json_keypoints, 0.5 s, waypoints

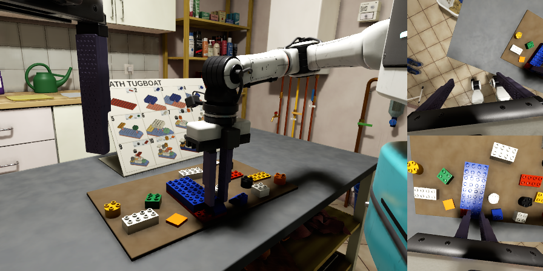R 364 -242 45, 1 -1 -100, -60 -80 0, 24. L 428 99 234, 0 0 -100, 0 -100 0, 128. Base. Camera 236 251 318, 30 -92 -26, -95 -32 3
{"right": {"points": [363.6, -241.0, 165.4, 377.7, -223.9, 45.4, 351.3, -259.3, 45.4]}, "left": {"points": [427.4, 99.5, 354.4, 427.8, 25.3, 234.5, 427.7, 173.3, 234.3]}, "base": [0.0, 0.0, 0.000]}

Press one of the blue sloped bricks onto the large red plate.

{"right": {"points": [364.8, -242.0, 165.4, 382.3, -218.1, 45.4, 346.9, -265.6, 45.4]}, "left": {"points": [429.4, 98.8, 354.3, 429.5, 24.7, 234.4, 429.4, 172.7, 234.3]}, "base": [-0.1, 0.0, 0.000]}
